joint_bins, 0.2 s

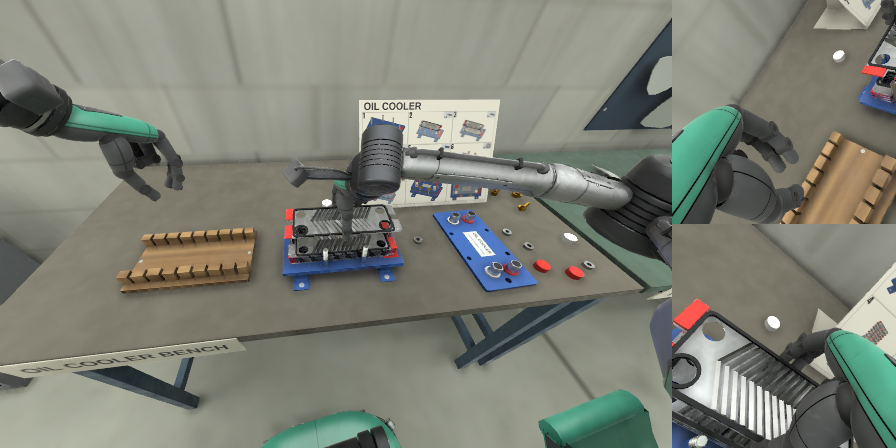R joints 91 54 -82 128 51 -87 80, 472 -128 974, 2 1 -100, 99 -11 2, 81, tips 16 0 124, 24 95 125, 6 95 125, -10 43 56, -22 42 51. L joints 68 51 -35 111 75 -89 10, 505 177 1074, -1 -1 -100, -80 60 0, 19, tips 15 -30 125, 24 -64 126, 6 -63 126, -10 -40 66, -22 -39 60. Torso joints 241. Base. Head -14 37. Camera 140 -21 1297, 69 -19 -70, -24 -97 3

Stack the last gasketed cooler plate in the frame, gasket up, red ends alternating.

127 128 127 128 126 129 129 175 128 128 128 128 128 128 128 128 128 128 128 128 128 128 128 128 128 128 128 128 128 128 50 128 128 128 128 128 128 128 128 128 128 128 128 128 128 128 128 128 128 128 128 128
